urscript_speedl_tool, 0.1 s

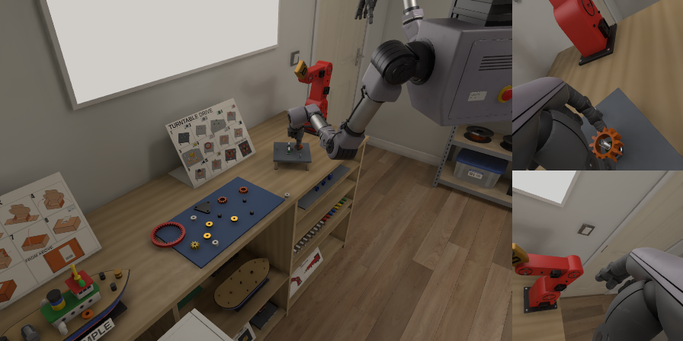R 462 247 1570, 0 100 0, -18 0 98, 96, tips 15 -12 123, 26 105 124, 5 106 125, -16 106 122, -40 102 103. L 205 796 1455, 0 100 0, -14 0 -99, 18, tips 14 -24 124, 22 -69 125, 5 -45 63, -12 -42 56, -28 -39 51. Base. Camera 891, 0 54 84, 100 0 0

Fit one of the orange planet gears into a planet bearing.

speedl(in_tool([0.000, 0.000, 0.000, 0.00, 0.00, 0.00]), a=5) # right
rq_move(0) # right
set_thumb([0.000, 0.000, 0.000]) # right
set_index([0.000, 0.000, 0.000]) # right
set_middle([0.000, 0.000, 0.000]) # right
set_ring([0.000, 0.000, 0.000]) # right
set_little([0.000, 0.000, 0.000]) # right
speedl(in_tool([0.002, 0.000, 0.022, 0.00, 0.00, 0.00]), a=5) # left
rq_move(249) # left
set_thumb([0.000, 0.000, 0.000]) # left
set_index([0.000, 0.000, 0.000]) # left
set_middle([0.000, 0.000, 0.000]) # left
set_ring([0.000, 0.000, 0.000]) # left
set_little([0.000, 0.000, 0.000]) # left
set_base([0.000, 0.000, 0.00])
